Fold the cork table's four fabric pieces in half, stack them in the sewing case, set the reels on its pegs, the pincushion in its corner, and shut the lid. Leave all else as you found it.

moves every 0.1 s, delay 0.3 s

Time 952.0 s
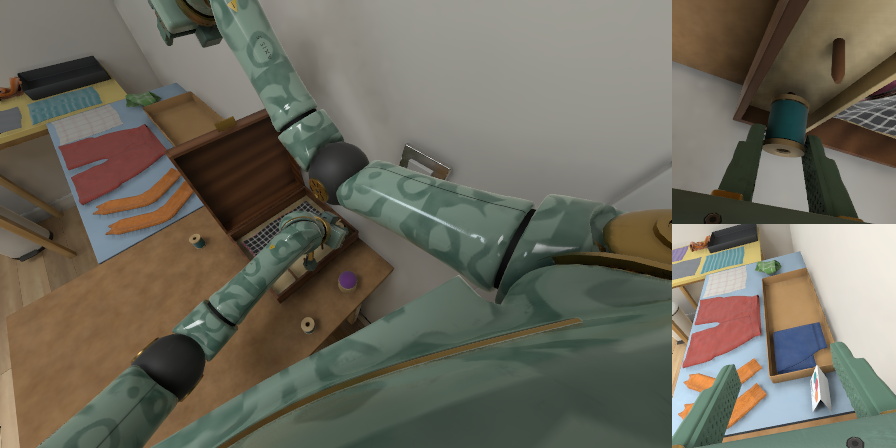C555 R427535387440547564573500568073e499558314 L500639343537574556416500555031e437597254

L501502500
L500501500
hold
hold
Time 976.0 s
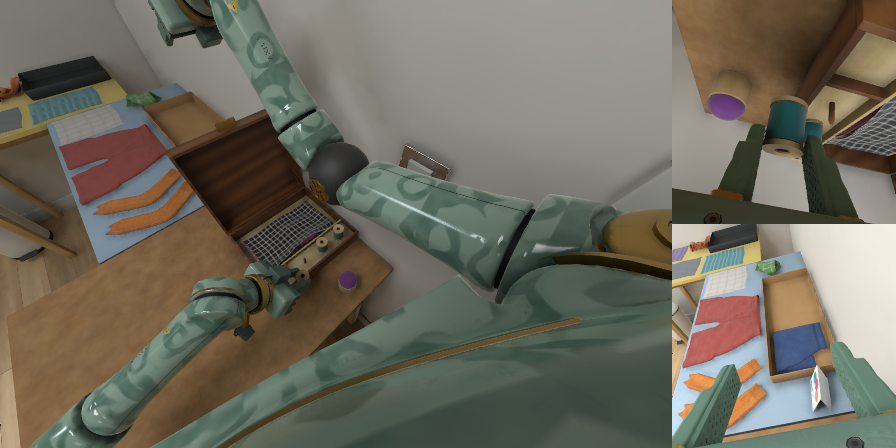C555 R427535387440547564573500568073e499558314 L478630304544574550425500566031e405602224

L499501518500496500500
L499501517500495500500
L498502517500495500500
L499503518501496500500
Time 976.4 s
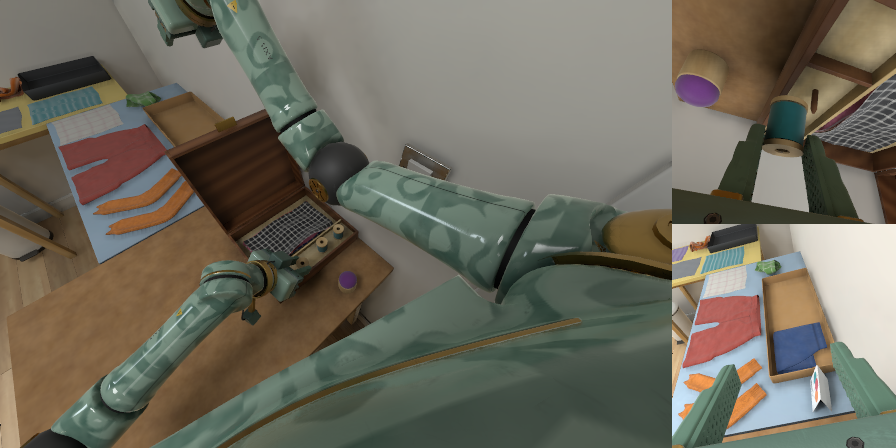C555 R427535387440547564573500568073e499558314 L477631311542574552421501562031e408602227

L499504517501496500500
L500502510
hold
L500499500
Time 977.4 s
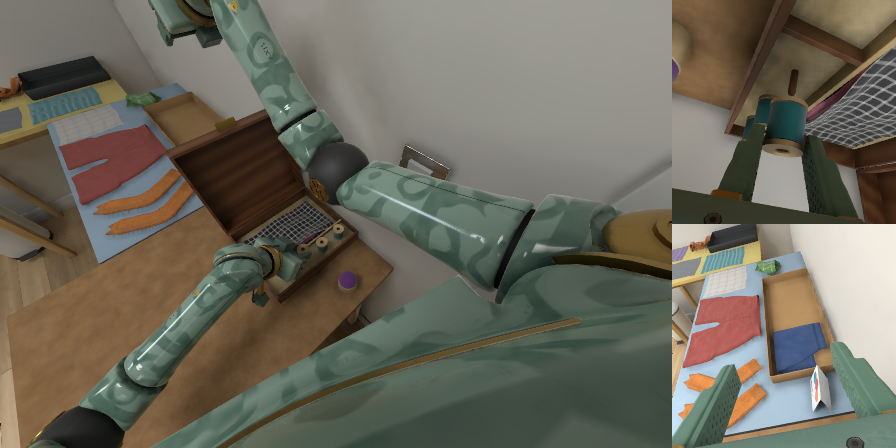C555 R427535387440547564573500568073e499558314 L476633321537574556417500555031e413603233

L499503499
L500503499
L500504499
L500504499
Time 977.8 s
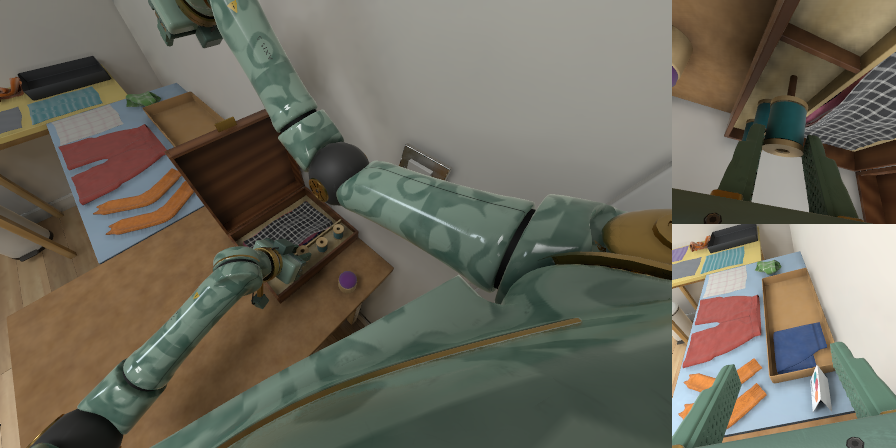C555 R427535387440547564573500568073e499558314 L476634320537574556417500555031e412603232

L500505500
L500505500
L501505500
L500505500
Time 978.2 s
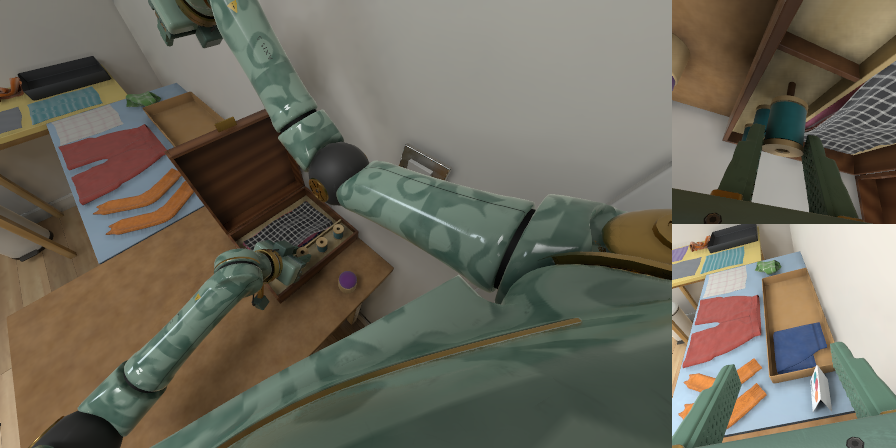C555 R427535387440547564573500568073e499558314 L476636320537574556417500555031e413603231

L500505500
L500506499
L500505499
L500504500
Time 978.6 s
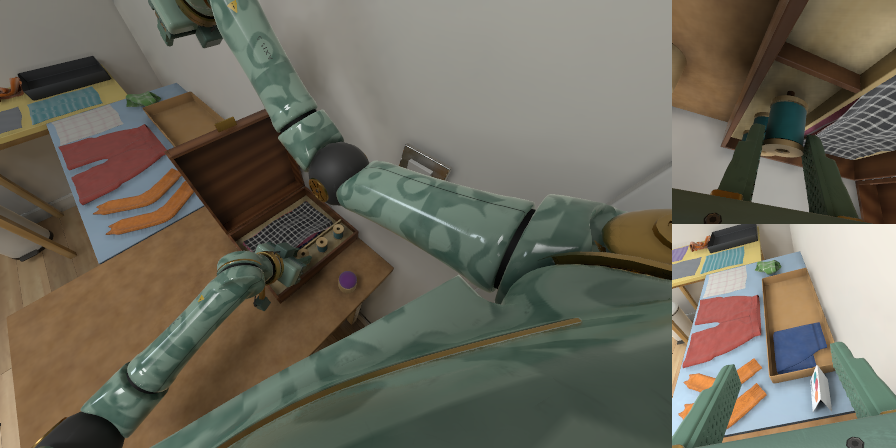C555 R427535387440547564573500568073e499558314 L476638320537574556417500555031e413603231

L501504500
L501503499
hold
hold
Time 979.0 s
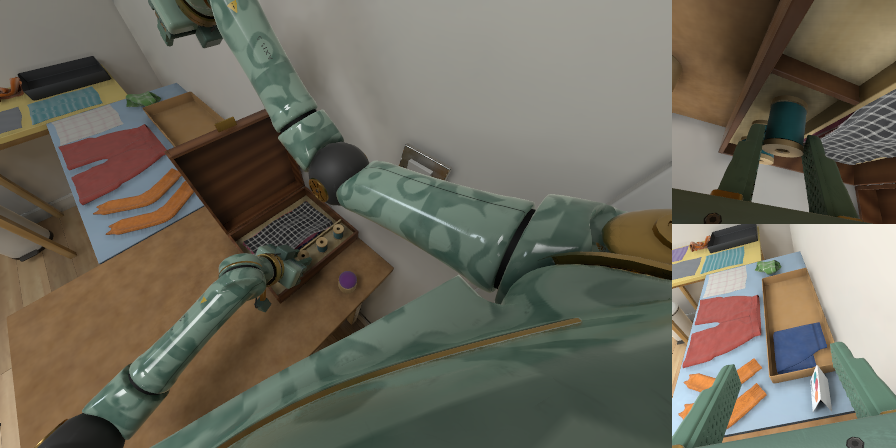C555 R427535387440547564573500568073e499558314 L475640320537574556417500555031e413604231

L500501500499500500513
hold
hold
hold
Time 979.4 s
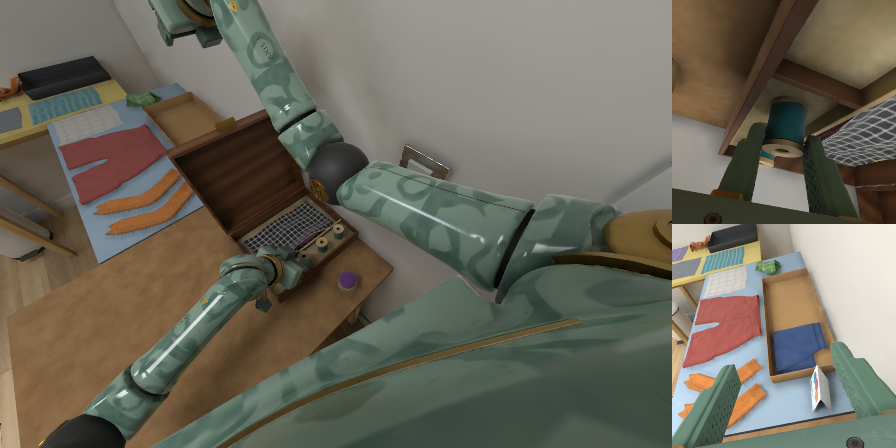C555 R427535387440547564573500568073e499558314 L476641320537574556417500555031e414604230

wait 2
L498492497
L497484496
L497483496
L497485496
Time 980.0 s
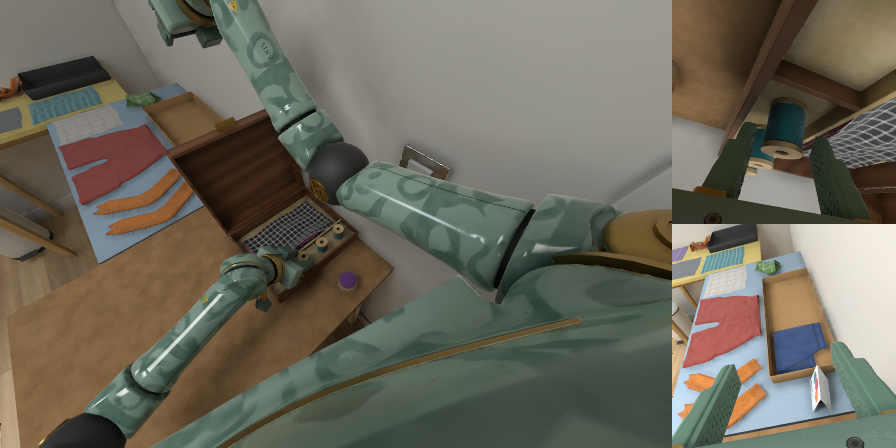C555 R427535387440547564573500568073e499558314 L475640320537574556417501555044e413604230

L498488497
L501491497500500501506
L505494494500501501500
L510496490500503500504
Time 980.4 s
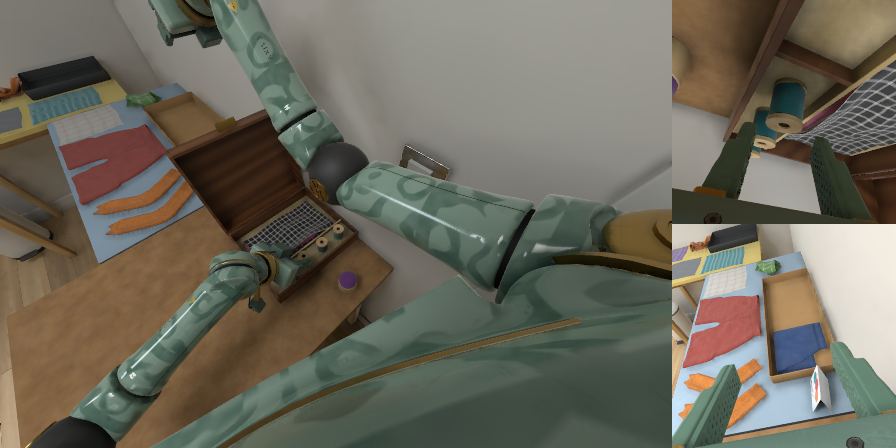C555 R427535387440547564573500568073e499558314 L474634318537574556417501555044e411603230

L516497484500504500500
L520498481500505500503
L521498480500506500500
L520499481500505500503
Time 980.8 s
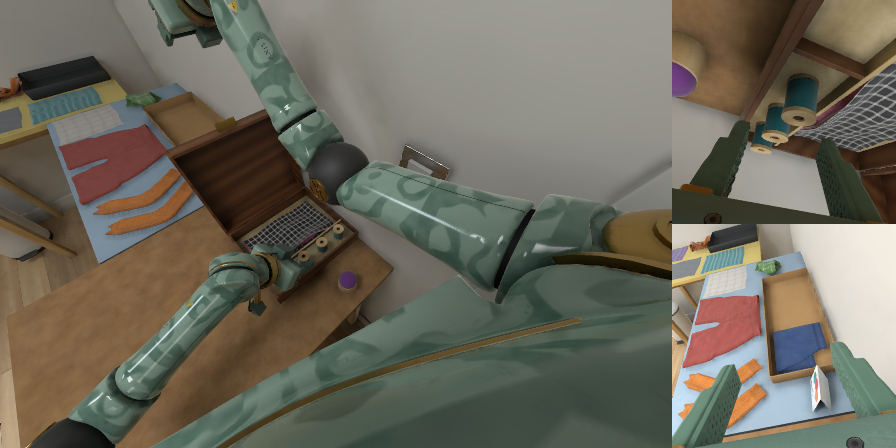C555 R427535387440547564573500568073e499558314 L478632314539575554419500558054e412603229

L517500485500504500500
L515500488500504500503
L514502490500504500500
L513504491500503500500
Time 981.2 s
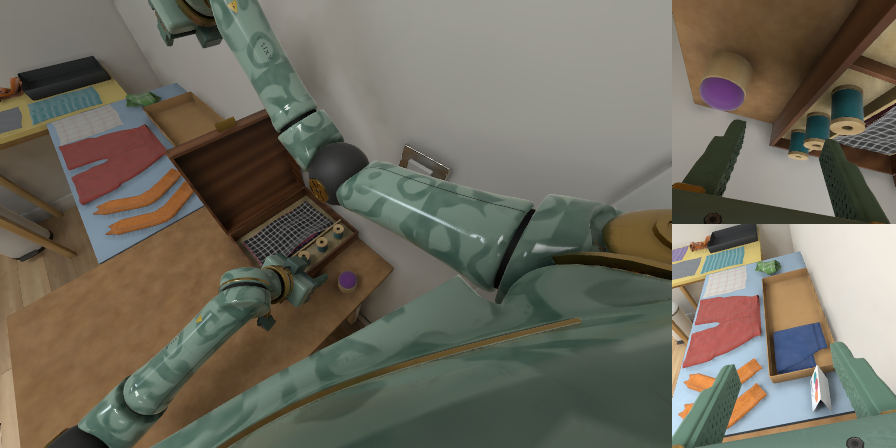C555 R427535387440547564573500568073e499558314 L486631307542575552423500563060e413605228

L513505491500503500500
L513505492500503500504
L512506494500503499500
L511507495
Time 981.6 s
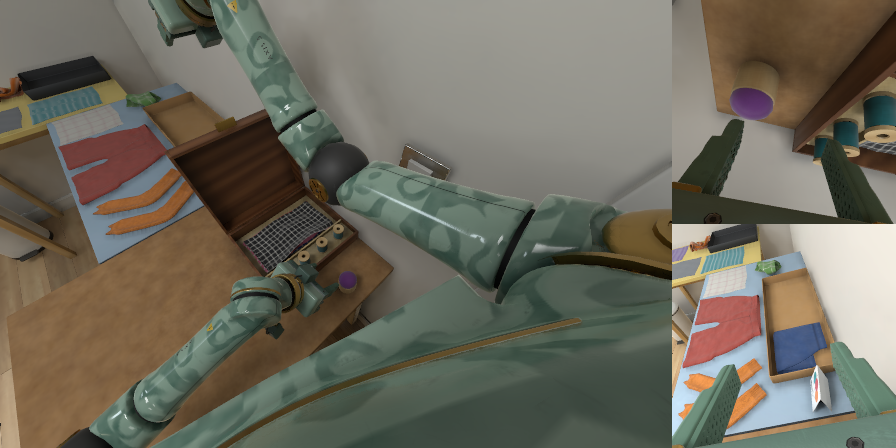C555 R427535387440547564573500568073e499558314 L492633302545575549426500567063e416606227

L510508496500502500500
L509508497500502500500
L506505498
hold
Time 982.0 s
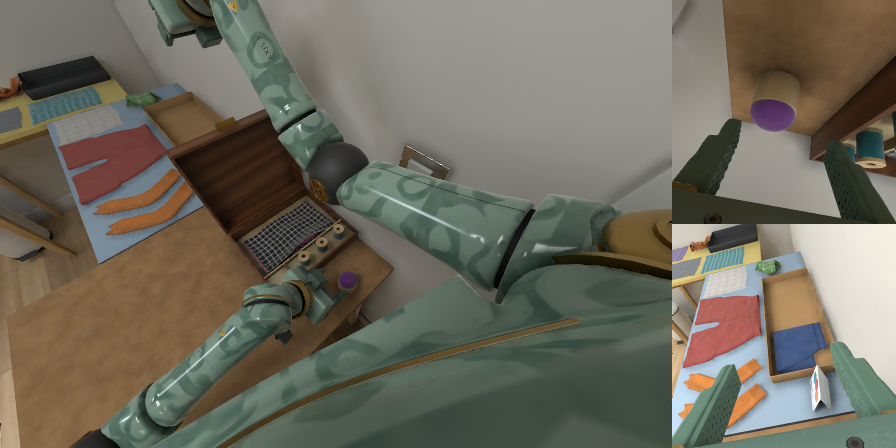C555 R427535387440547564573500568073e499558314 L497636300547574548429500570067e418607226

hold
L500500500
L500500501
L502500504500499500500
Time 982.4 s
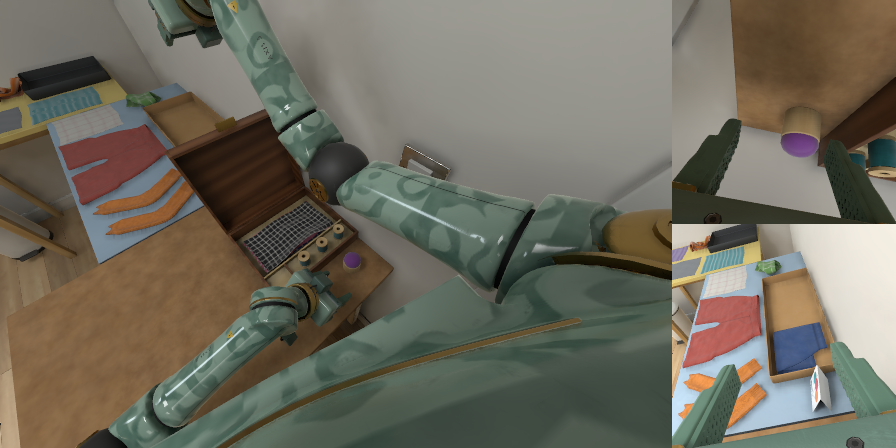C555 R427535387440547564573500568073e499558314 L499638299548574547430500571067e420608226

L504501508500497500500
L505502512500496501500
L506502515500495500497
L507502516500494500500
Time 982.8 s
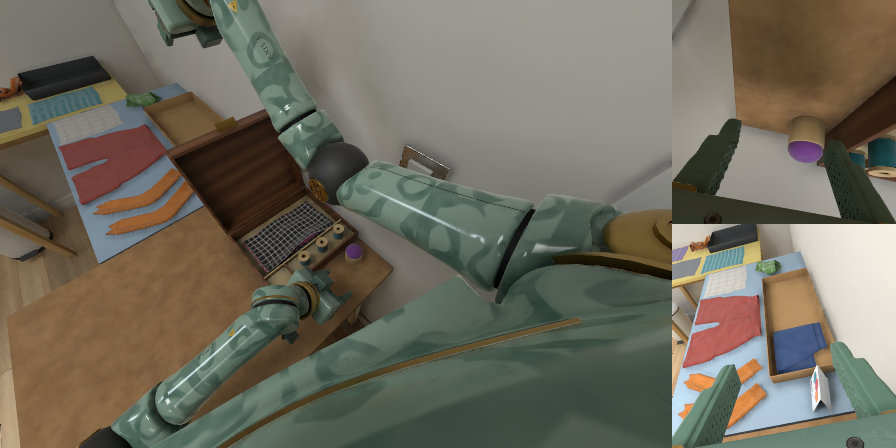C555 R427535387440547564573500568073e499558314 L500638301547574548428500570067e422608227

L507502516500494500500
L507502516500495500500
L507502515500495500500
L506501513500495500500
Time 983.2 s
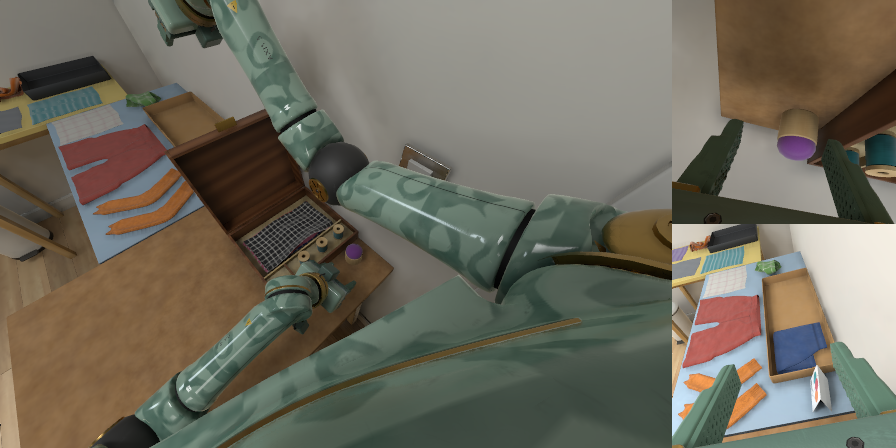C555 R427535387440547564573500568073e499558314 L502639307543575551424500564064e426609229

L504501510500496500500
L502500505
hold
hold
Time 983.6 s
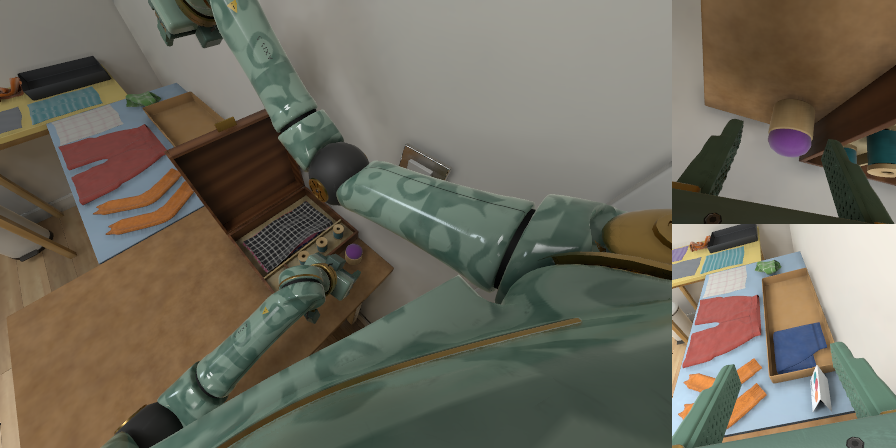C555 R427535387440547564573500568073e499558314 L505640314539575554419501559064e433609233

hold
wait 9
L501500501500497500500
L502500502500494500497
L503500503501492500500
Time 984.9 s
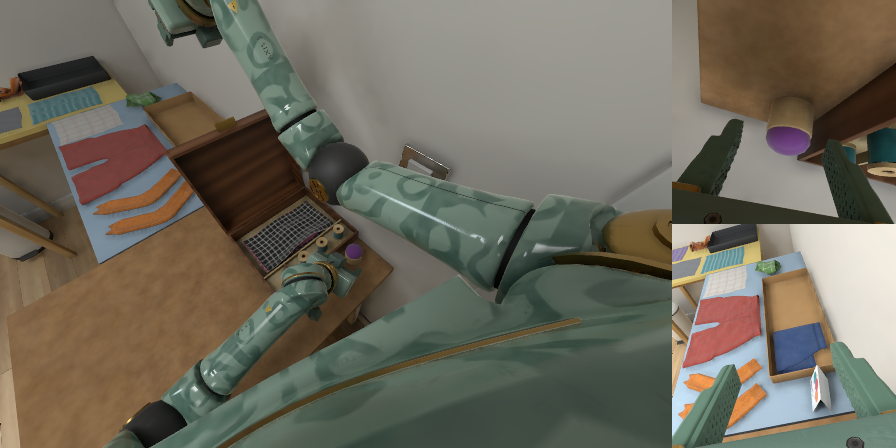C555 R427535387440547564573500568073e499558314 L505640314539575554419500558064e434609233

L503500503501490500500
L503500504500489500500
L503500504500489500500
L502500502500492500500e507500502
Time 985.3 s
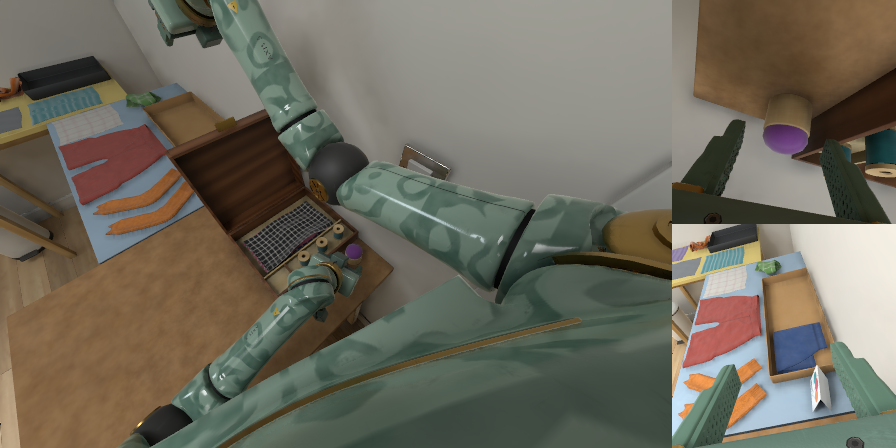C555 R427535387440547564573500568073e499558314 L506640316534574558413500550061e438609232

Le493497510
L500500500500499500500e489495512
L502500502500495500500e502498506
L503500503500490500500e514500501
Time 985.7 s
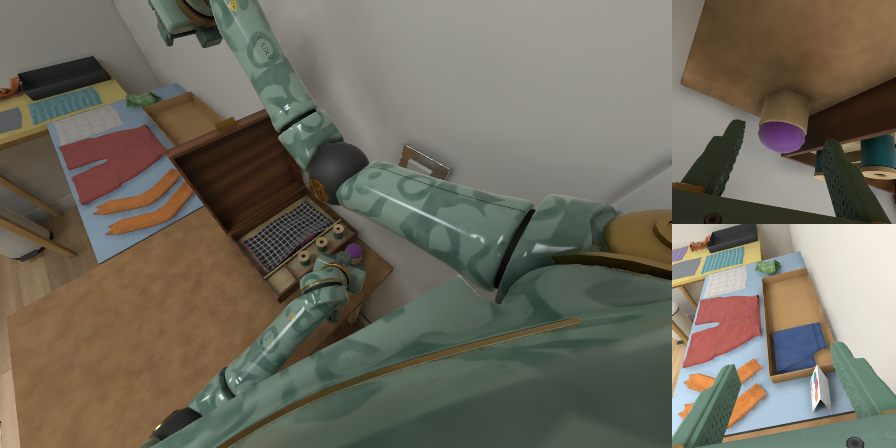C555 R427535387440547564573501568073e499558314 L507640317526574562408500538061e444610231

L503500501500492500500e505498507
L502499500e490493516
Le483490521
L500500500e484489521
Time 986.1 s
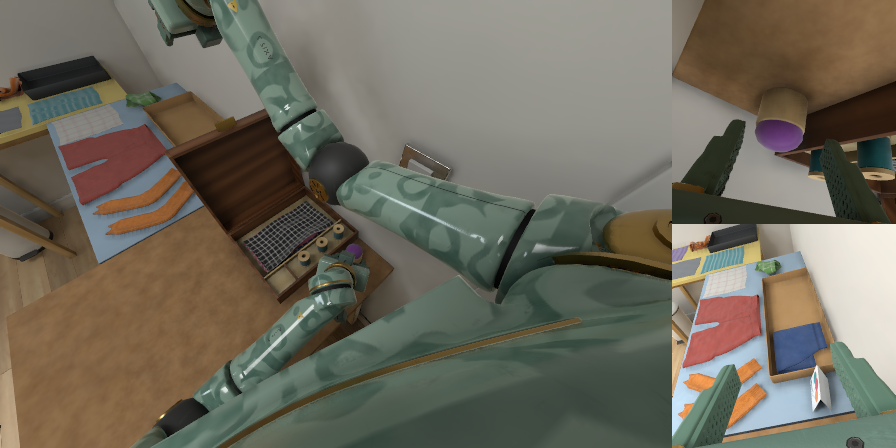C555 R427535387440547564573500568073e499558314 L508640318520574564404501529061e444609234

L502500501500495500500e499494512
L503500503500489500500
L504500503499487500500
L504501503499488500500e519499502
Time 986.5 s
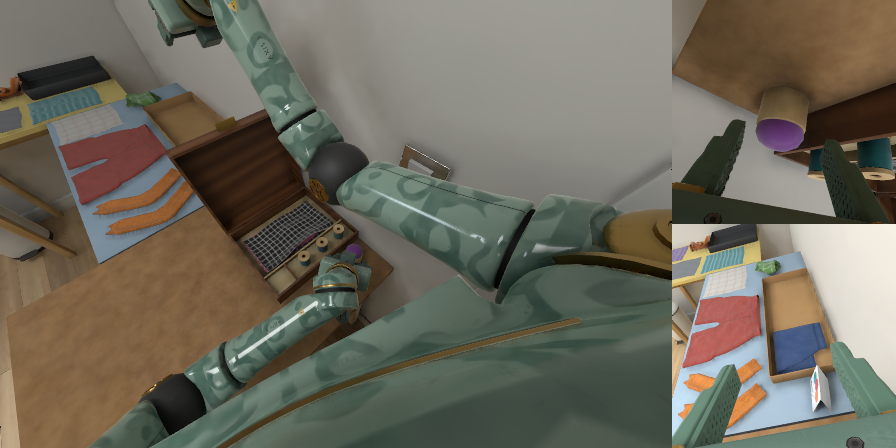C555 R427535387440547564573500568073e499558314 L508640318518574565404500527061e439606241

L502500502500492500500e505494512
L501499500e492490518
Le488488521
Le489487521
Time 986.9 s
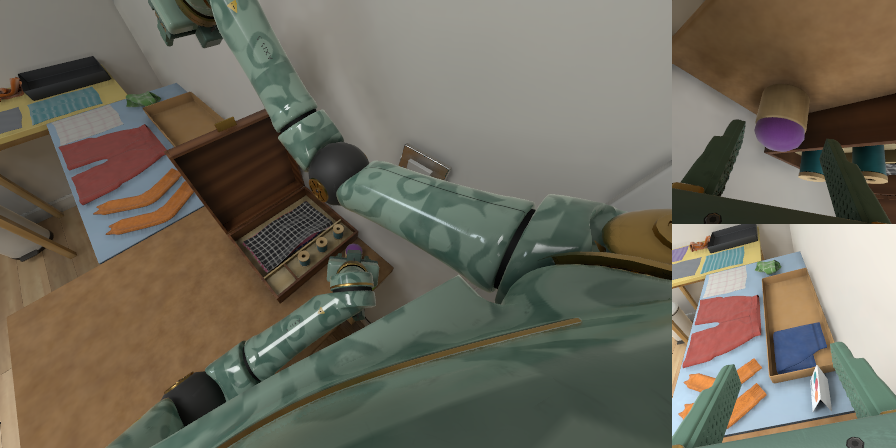C555 R427535387440547564573500568073e499558314 L510641320507575566400501509061e446605242

L501500501500497500500
L502500502500492500500e512498503
L503500501500491500500
L502500501500493500500e511498502
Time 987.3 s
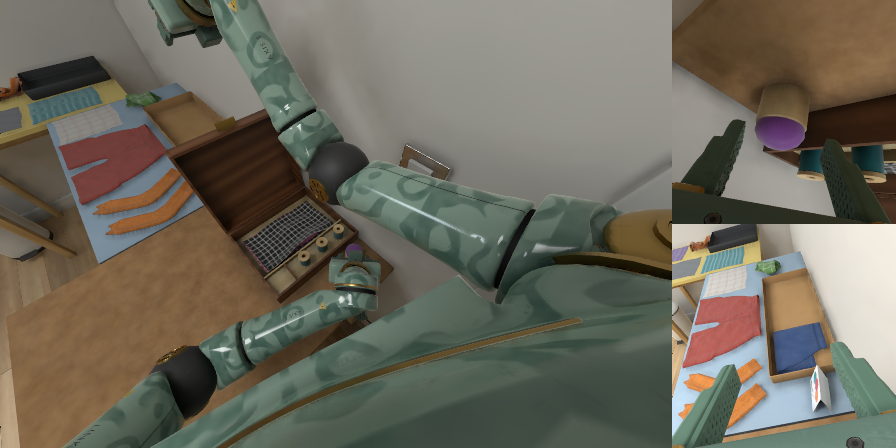C555 R427535387440547564573500568073e499558314 L510641320504574567400500506061e443600251

L501500501500496500500
hold
hold
hold
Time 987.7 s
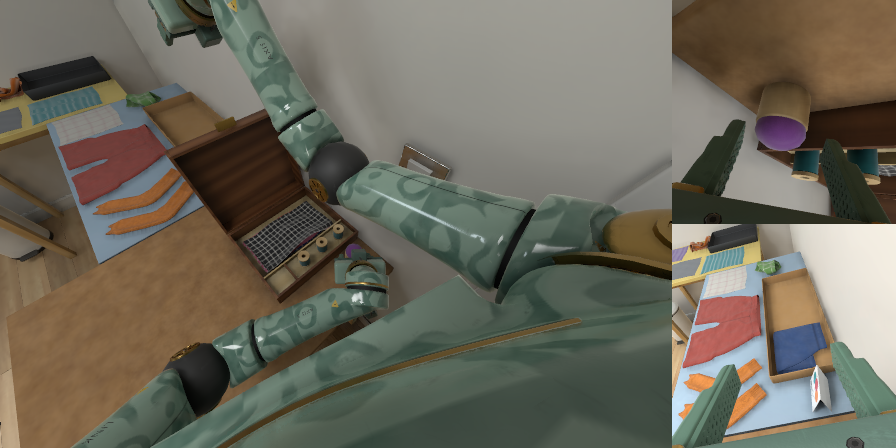C555 R427535387440547564573500568073e499558314 L510641321498574567400500496061e447600251

L501502501
L501504504500500500497
L500505506e500495507
L500507506e499493510
L501508507e500493510
